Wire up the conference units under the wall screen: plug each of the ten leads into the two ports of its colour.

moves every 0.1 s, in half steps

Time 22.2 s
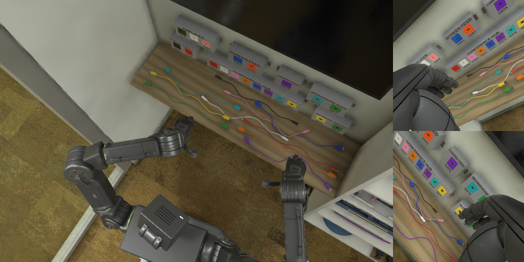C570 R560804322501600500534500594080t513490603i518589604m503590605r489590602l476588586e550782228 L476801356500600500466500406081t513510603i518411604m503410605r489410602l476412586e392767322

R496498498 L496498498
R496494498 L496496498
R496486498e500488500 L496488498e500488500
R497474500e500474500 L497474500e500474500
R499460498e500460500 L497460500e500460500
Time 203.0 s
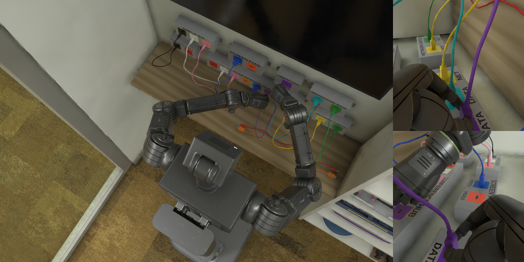C570 R569840415540566563415500553004t513528604i513552606m505538552r492536547l482536543e584846315 L554877424540566563415500553006t513473605i513449607m505462553r491464547l482465542e446844395

R512496516490500506500 L510496513495500503500
R512496516 L511496514495500503500
R509496511
R502498503 L502498503
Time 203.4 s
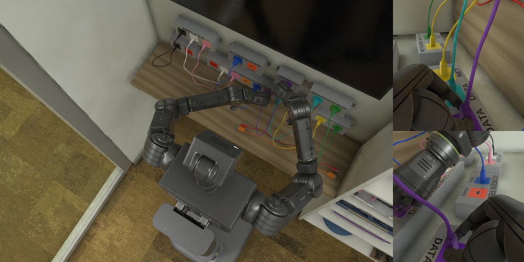C570 R571840418538570560415500553004t513528604i513552606m505538552r492536547l482536543e585844318 L556877427539569561415500553006t513473605i513449607m505462553r491464547l482465542e448842397

R500496500 L500496500
R500498500 L501496502
R502498503 L502498503
R504500507 L503500505
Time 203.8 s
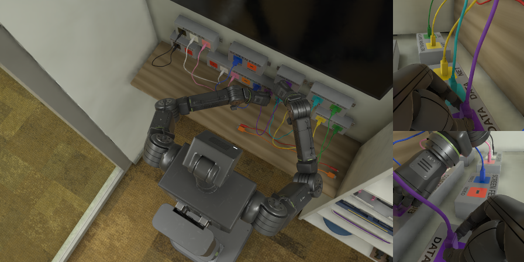C570 R571839419538570560415500553004t513528604i513552606m505538552r492536547l482536543e585843318 L556876427539569561415500553005t513473605i513449607m505462553r491464547l482465542e449842397

R505500508 L505500508
R506500506t500511496i502489496
Rt499513495i502486495 Lt502486496i503515495
Rt499515495i503484495 Lt501484495i503517494
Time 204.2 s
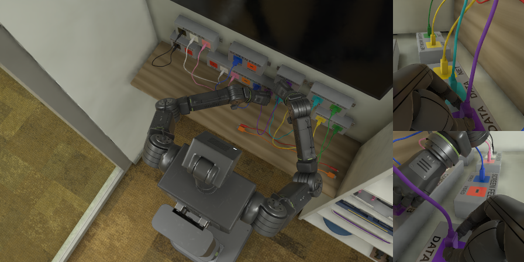C570 R571839419538570560415500553004t514528604i513553606m505538552r492536547l482536543e585843319 L557876428539569561415500553005t513473605i513449607m505462553r491464547l482465542e449842397

Rt499517494i503482494 Lt501482493i503520492
Rt500518493i504480492 Lt501480492i503521491
Rt500520492i503478491 Lt501478491i504523490
Ri502478491 Lt501477491i504524490
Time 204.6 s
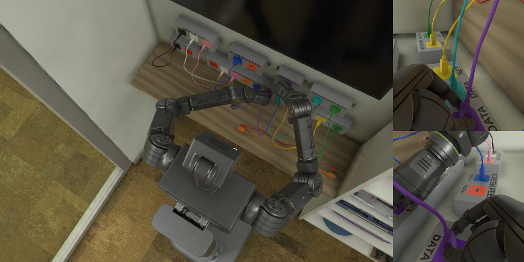C570 R572839419538570560415500553003t514529604i519552606m505538552r492536547l482536543e585843319 L557877428539569561415500553005t514473604i513450606m505462553r491464547l482465542e450842397

hold
R499500503499498498500t502528487i498473486 L500500504501502502500t502470486i505530484
R504502507498494497500t503529485i501471484 L501500509502506503500t502469485i505532482
R510502513497492495500 L505502516503506505500t502468485
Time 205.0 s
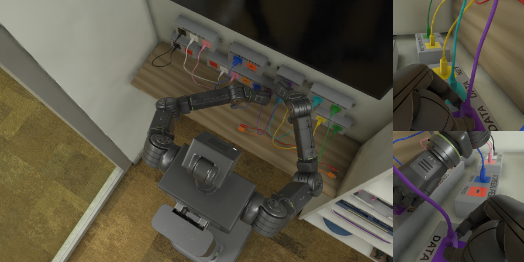C570 R571839420538570560415501552003t514529604i514552606m505538552r492536547l482536543e585842319 L557876428539569561416499554004t514473604i514450606m505462553r491464547l482465542e450841398

R515504517 L509502522t503469485
R518504517 L509502522
L508504521
Rt499526487i506468484
